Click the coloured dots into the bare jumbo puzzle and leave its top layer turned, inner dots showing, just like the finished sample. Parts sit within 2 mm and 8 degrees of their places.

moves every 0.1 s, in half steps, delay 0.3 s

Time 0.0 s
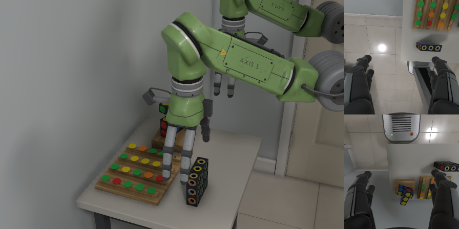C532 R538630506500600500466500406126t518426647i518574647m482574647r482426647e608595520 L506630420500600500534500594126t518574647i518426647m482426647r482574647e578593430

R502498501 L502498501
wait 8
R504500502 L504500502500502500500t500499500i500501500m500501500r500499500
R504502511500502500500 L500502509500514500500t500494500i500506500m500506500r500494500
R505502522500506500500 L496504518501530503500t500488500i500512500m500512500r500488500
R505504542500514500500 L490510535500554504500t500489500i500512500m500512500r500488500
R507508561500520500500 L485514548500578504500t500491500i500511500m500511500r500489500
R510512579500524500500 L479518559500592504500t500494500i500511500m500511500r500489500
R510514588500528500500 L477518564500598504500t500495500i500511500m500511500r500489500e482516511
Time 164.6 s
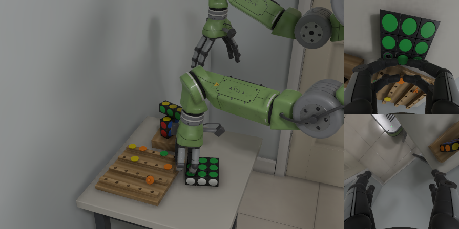C532 R533640559500600500413500451126t518426647i518574647m482574647r482426647e597600523 L504679472486599499505500400016t518518631i518485631m482490629r482510629e574607426

Lt500503500i500497500m500497500r500503500
Li500496500m500496500r500504500
Lt500507501i500492501m500492501r500508501
L501498498t500508502i500490501m500490501r500509501
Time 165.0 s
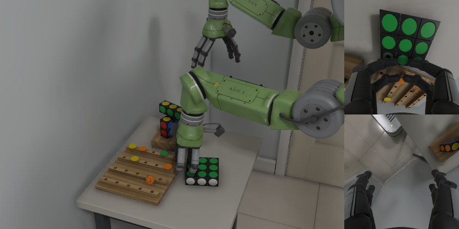C532 R533640559500600500413500451126t518426647i518574647m482574647r482426647e597600523 L504679472486599499505500400017t518518631i518485631m482489629r482511629e574607426

L501496498t501508502i500491500m500492501r500508501
L502494492497500501500t501505501
L500490485496500500500t501503500i500500499
L499492478493500501500t500498499i500502500
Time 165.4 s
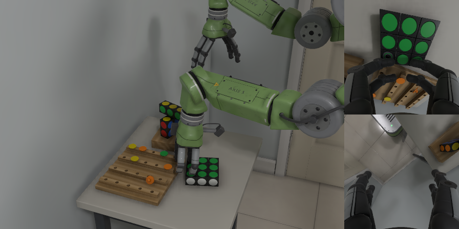C532 R533640559500600500413500451126t518426647i518574647m482574647r482426647e597600523 L504678472486599499505500400031t518525631i518477631m482481630r482519630e574607426

L500496476493500501500t500495499i500503500
L501506483
L502514492
L501518498
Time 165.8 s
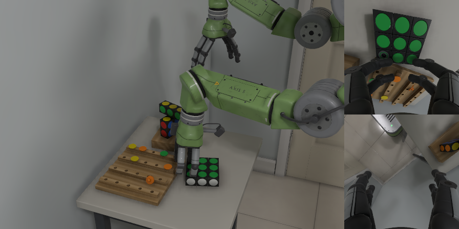C532 R533640559500600500413500451126t518426647i518574647m482574647r482426647e597600523 L504677469486599495505496400036t519527631i518475631m482478630r482522630e575607426

L501520498
L502518496i500498503
hold
Lt499499501i500497504
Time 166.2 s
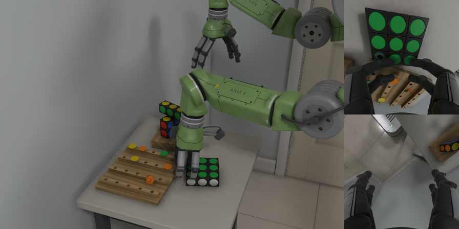C532 R533640559500600500413500451126t518426647i518574647m482574647r482426647e597600523 L504679468486599495505496400029t519523630i518479628m482478630r482522630e575607426

Li500497505
Li500496506
L503518495t500500502
L503520495i500495507
Li500494507
Li500493507
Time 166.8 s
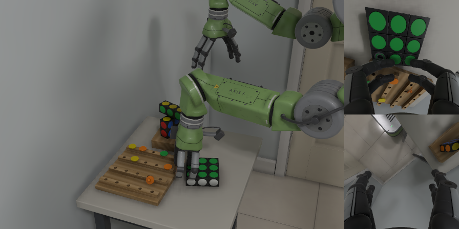C532 R533640559500600500413500451126t518426647i518574647m482574647r482426647e597600523 L504679468486599495505496400028t518523629i518479628m482478630r482522630e574607426

L503522495t500500502i500493507
Lt500500503i500492508
L503520495
L503510495i500491508
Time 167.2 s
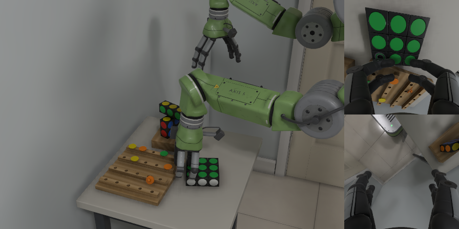C532 R533640559500600500413500451126t518426647i518574647m482574647r482426647e597600523 L504679468486599496505496400027t518523630i518479628m482478630r482522630e574607426

L502498496497500501500t500501503i500490508
L500488500497504501500
L493482510500514500500t500501499i500491506
L479484530501536498500
L466488550502562496500t500500498i500501498
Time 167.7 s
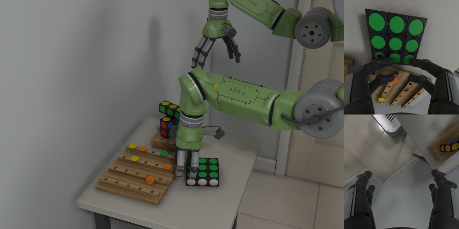C532 R533640559500600500413500451126t518426647i518574647m482574647r482426647e597600523 L504678467487599495504495400030t518523633i518477632m482478630r482522630e574607426

L456494568503582497500i500506495
L450498574505592498500i500506494
L451498572507592499500i500504496
L458500562506582501500
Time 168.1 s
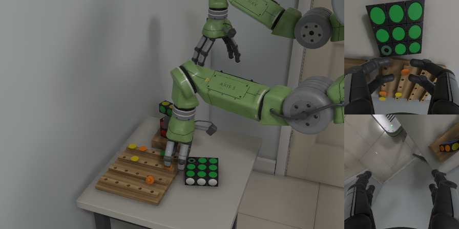C532 R533640559500600500413500451126t518426647i518574647m482574647r482426647e597600523 L499675475488599500472496404036t518523631i518471635m482478630r482523630e570606429

L472506542505558503500
L487512523504534502500
L497512507504514502500
L502508501
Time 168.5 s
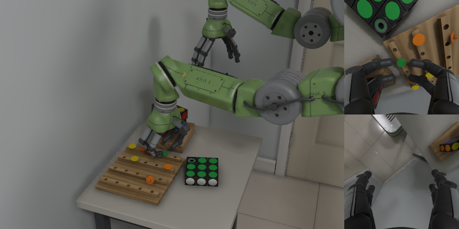C532 R532640559500600500413500451126t518426647i518574647m482574647r482426647e597600523 L488676489492599510422500438031t518523631i518476631m482478630r482523630e558606438

hold
L501500498500500500500
hold
hold
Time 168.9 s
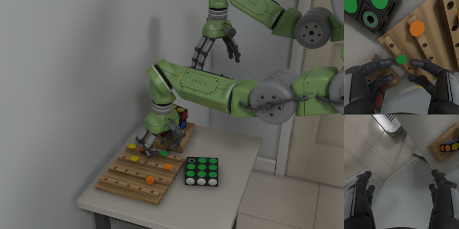C532 R533640559500600500413500451126t518426647i518574647m482574647r482426647e597600523 L488678491492599512416500446031t518523631i518477630m482478630r482523630e555607440

L503504499t500498500i500503500m500502500r500497500
L504508502t500492500i500508500m500504500r500495500
Lt500490500i500510500m500504500
Lt500497500i500505500m500504500r500495500
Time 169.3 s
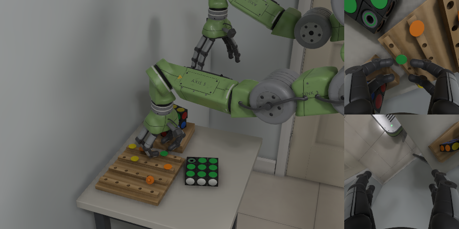C532 R533640559500600500413500451126t518426647i518574647m482574647r482426647e597600523 L487678491493599512416500446031t518523631i518477630m482478630r482522630e555607440

Lt500504499m500504500r500495500
Lt500504499i500500499m500504500r500495500
Lt500501499i500501499m500500501r500499500
Lt500496499i500505498m500502499r500498498
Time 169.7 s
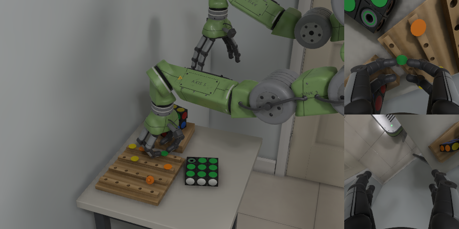C532 R533640559500600500413500451126t518426647i518574647m482574647r482426647e597599523 L487679492492599512416500446018t518517631i518483631m482482630r482517630e555607440

Lt500494498i500508497m500505497r500495497
Lt500496499i500506498m500505498r500496498
Lt500496499i500506498r500497499
L501494498i500507497m500502499r500498499
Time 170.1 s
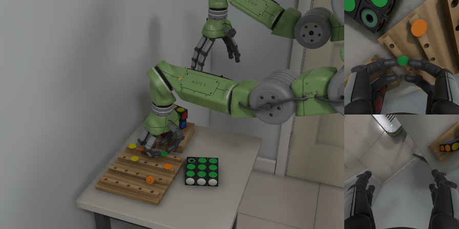C532 R533640559500600500413500451126t518426647i518574647m482574647r482426647e597600523 L488679492493599512416500446018t518518630i518485630m482485630r482513629e555607440

L501474498
L501450498r500499500
L503426499
L509420495e506482496
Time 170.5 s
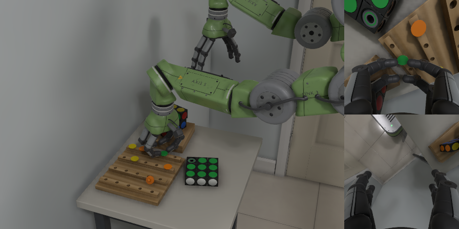C532 R533640559500600500413500451126t518426647i518574647m482574647r482426647e597600523 L488678492493599512416500446017t518518631i518485630m482489628r482509628e555607440

L527438488e521494488
L551466480e538504476
Re497500501 L573490470e557506462
L585504464
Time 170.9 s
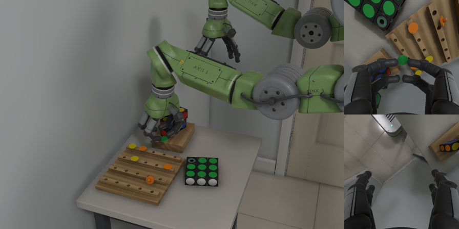C532 R533640559500600500413500451126t518426647i518574647m482574647r482426647e597599523 L489664491492599512416500446017t518518631i518485630m482490628r482509628e556604439

L572526469
L549544481t500495497i500506498
L523552489
L508548497
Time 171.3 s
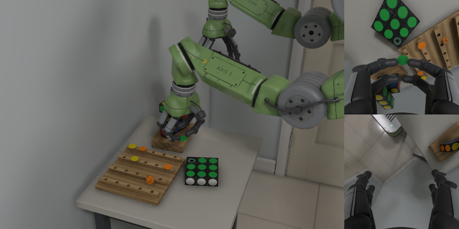C532 R533640559500600500413500451126t518426647i518574647m482574647r482426647e597599523 L504662486492599512416500446017t518518631i518485630m482490628r482509628e568605431

L501534498
L501520498
L503508499
hold
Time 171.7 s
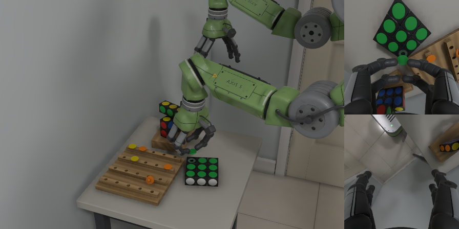C532 R532640559500600500413500451126t518426647i518574647m482574647r482426647e597599523 L508673484493599512416500446016t518517631i518485631m482490628r482509628e573608428

hold
hold
L498502499
L498506499
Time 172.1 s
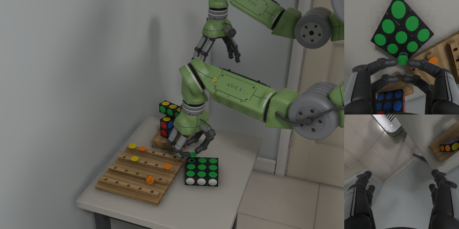C532 R533640559500600500413500451126t518426647i518574647m482574647r482426647e597599523 L508674484493599512416500446016t518517631i518485631m482490628r482509628e573609428

L501512498
L501516498
L501516498
L501510498
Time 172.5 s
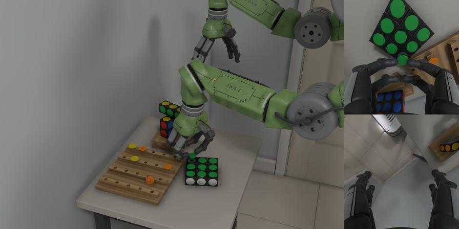C532 R533640559500600500413500451126t518426647i518574647m482574647r482426647e597599523 L508675484493599512416500446016t518517631i518485631m482490628r482509628e573609428

L503504499
hold
hold
hold
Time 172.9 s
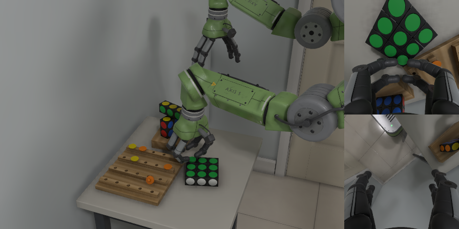C532 R533640559500600500413500451126t518426647i518574647m482574647r482426647e597599523 L508678484493599512416500446016t518517631i518485631m482490628r482509628e572610428

L500500500t500498499i500504498
Lt500500499i500501500
L501500498t500501500i500499500m500499500r500501500
Lt500502500i500498500m500498500r500502500
Lt500503500i500497500m500497500r500503500
Lt500504500i500496500m500496500r500504500
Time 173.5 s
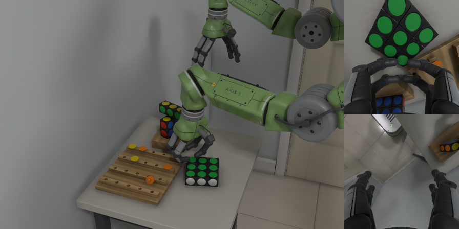C532 R533640559500600500413500451126t518426647i518574647m482574647r482426647e597599523 L508679484493599512416500446017t518518630i518485631m482490628r482509628e572610428

Lt500506500i500491500m500491501r500510501
L502496501t500503500i500491500m500491502r500510502
L505492503501500498500i500492500m500493502r500509502
L510490507502500496500t500499500i500498500m500496502
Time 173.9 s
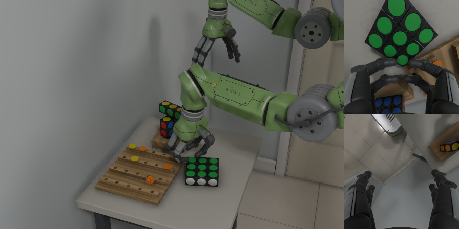C532 R533640559500600500413500451126t518426647i518574647m482574647r482426647e597599523 L508679484493599512416500446022t518521630i518483631m482487628r482512628e573610428

L515492511504500495500i500501500
L518498513505500494500i500503500r500501501
L514508509
L505518503
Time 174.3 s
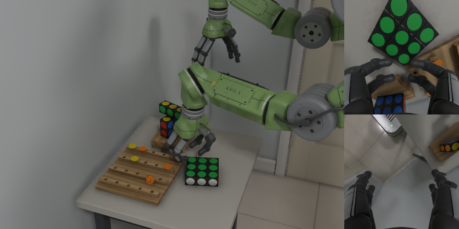C532 R533640559500600500413500451126t518426647i518574647m482574647r482426647e597599523 L508677485494599512416502446033t518524630i518474631m482478630r482522630e572610428

L501522498
L501524498
Lt500502503
L505518498
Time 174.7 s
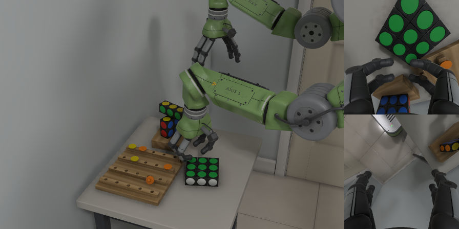C532 R533640559500600500413500451126t518426647i518574647m482574647r482426647e597599523 L511679487496599515416505446030t518522629i518477631m482478630r482523631e572610429

Lt500504506
Lt500504507
L507516499t500505508
L507508499
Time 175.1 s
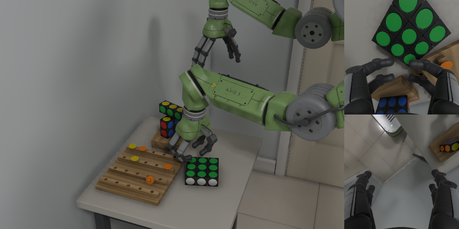C532 R533640559500600500413500451126t518426647i518574647m482574647r482426647e597599523 L510680487495599514416504446027t518520626i518477631m482478630r482523631e572610429

L505500498t500506508
L503494497t500506507
L503486497t500506506
L501484498
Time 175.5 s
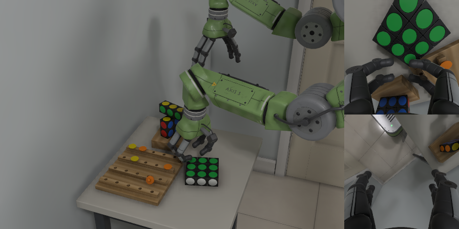C532 R533640559500600500413500451126t518426647i518574647m482574647r482426647e597600523 L510679487495599514416504446028t518521629i518477631m482478630r482523631e572610429

L501486498
Lt500497497
Lt500496495
hold
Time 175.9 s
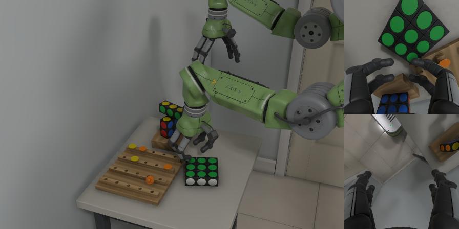C532 R533640559500600500413500451126t518426647i518574647m482574647r482426647e597600523 L511677487496599514416505446034t518527636i518477631m482478630r482523631e572610429

hold
L501490498t500505499i500494500m500494500r500506500
L502480496499498497500t500510502i500489503m500488503r500511503
L501476494497492497500t500512507i500484510m500484510r500516510
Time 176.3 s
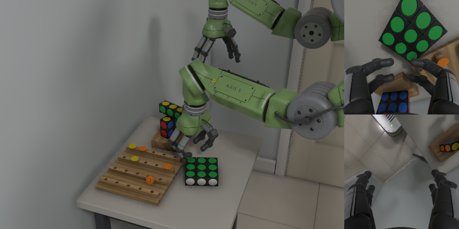C532 R533640559500600500413500451126t518426647i518574647m482574647r482426647e597599523 L511676487497599515416505446030t518524631i518477631m482478630r482523631e572609429

L500480491498486495500t500517515i500487514m500487514r500513514
L501490489497482492500t500516512i500486511m500486511r500514511
L499496488496480489500t500517507i500482506m500482507r500518506
L497498488496478489500t500516502i500480503m500480503r500520503
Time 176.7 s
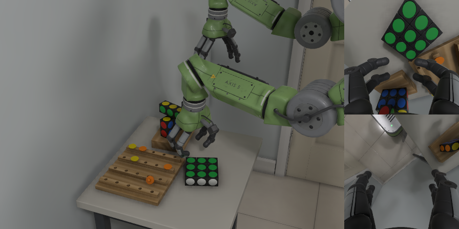C532 R533640559500600500413500451126t518426647i518574647m482574647r482426647e597599523 L511672486498599514418506443055t519535636i518464637m482464637r482536638e572608429

L498500486495478491500t500515500i500483501m500483501r500517501
L500500487493478490500t500510500
L500498487493478490500
L500498487493476490500
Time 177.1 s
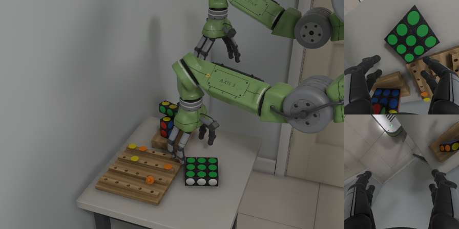C532 R533640559500600500413500451126t518426647i518574647m482574647r482426647e597599523 L510671484503599511428510431098t519557647i518442647m482443647r482558647e570606430

L500500485493476490500
L500498487493478490500
L500498487493478492500
L498500486493478492500
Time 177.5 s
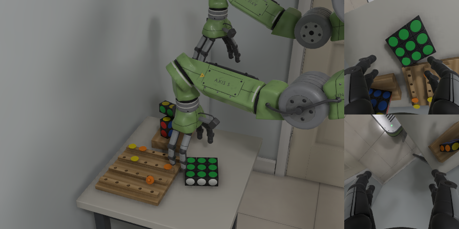C532 R533640559500600500413500451126t518426647i518574647m482574647r482426647e597599523 L510672481508599508442511419112t519564647i518436647m482436647r482564647e568604431

L500500487493478492500
L500498487493478492500
L500498487493478492500
L498500486491478491500
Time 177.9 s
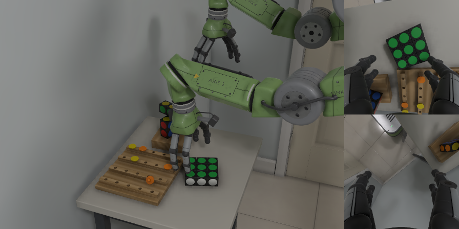C532 R533640559500600500413500451126t518426647i518574647m482574647r482426647e597599523 L510672478514599505456510411112t519564647i518436647m482436647r482564647e565603432

L500500487491478491500
L500498487490478493500
L500498487492478494500
L499500488492480494500
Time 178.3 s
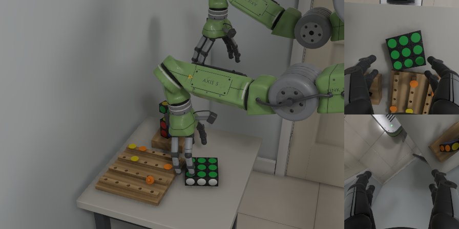C532 R533640559500600500413500451126t518426647i518574647m482574647r482426647e597599523 L510671475519598502472507404112t519564647i518436647m482436647r482564647e563601433

L499500488492482494500
L500502491493488497500
L500504496496494498500
L503506497
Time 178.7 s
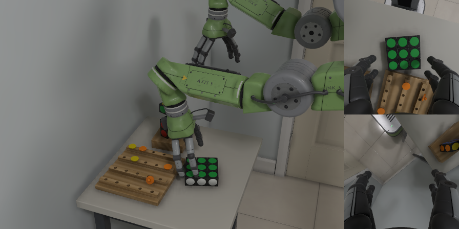C532 R533640559500600500413500451126t518426647i518574647m482574647r482426647e597599523 L509672473524597499487502401112t519564647i518436647m482436647r482564647e560599434

L503504499
hold
hold
hold
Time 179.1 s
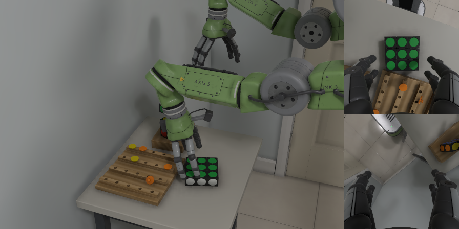C532 R533640559500600500413500451126t518426647i518574647m482574647r482426647e597599523 L509673472526597498492500400112t519564647i518436647m482436647r482564647e559598434

L502508496500496500500t500494500i500505500m500505500r500495500
L503518495500494500500
L507528494500494500500i500505500m500505500
L508532497t500499500i500503501m500504501r500497501
L510528498t500496500i500509501m500509501r500491501
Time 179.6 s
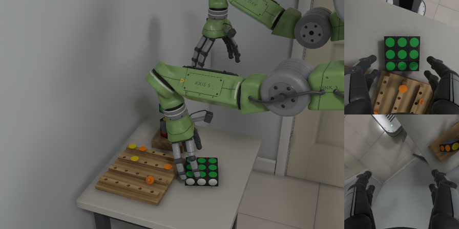C532 R533640559500600500413500451126t518426647i518574647m482574647r482426647e597599523 L510674472526597498493500400106t519561647i518439647m482439647r482561647e559599434

L505516498t500499500i500501500m500501500r500499500
L503508497t500499500i500505500m500504500r500496500
Lt500502500i500496499m500496499r500503499
L502498501
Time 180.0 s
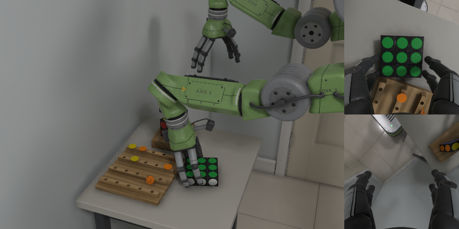C532 R533640559500600500413500451126t518426647i518574647m482574647r482426647e597599523 L511680471526597498495500400095t519556647i518445647m482446647r482555648e559601434

hold
Lt500496500i500503500m500503500r500498500
L501500498t500493500i500505500m500505500r500495500
L503502499i500505500m500506500
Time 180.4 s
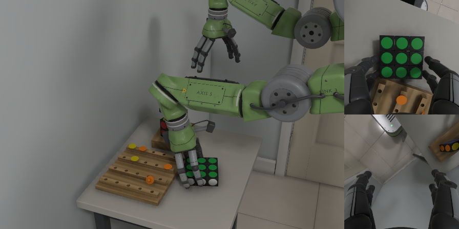C532 R533640559500600500413500451126t518426647i518574647m482574647r482426647e597599523 L511681472526597498495500400099t519558647i518443647m482444647r482556647e559602434

Li500505500m500505500r500495500
Li500505500m500505500r500495500
Li500507500m500507500r500493500
L501496498t500492500i500516500m500517500r500484500
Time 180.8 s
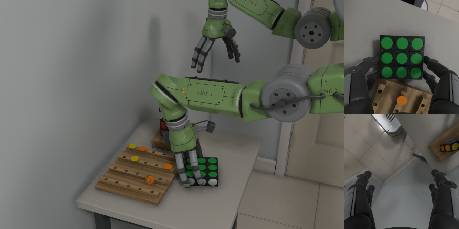C532 R533640559500600500413500451126t518426647i518574647m482574647r482426647e597599523 L511681472526597498495500400089t519552647i518447647m482448646r482552647e559602434

L501486498501500503500t500485500i500525499m500525499r500475499
L503472499502500505500t500484500m500525499r500473499
L507448499503500517500r500473498
L510428498504502528500e562500467
L515434496505502542500e581516454
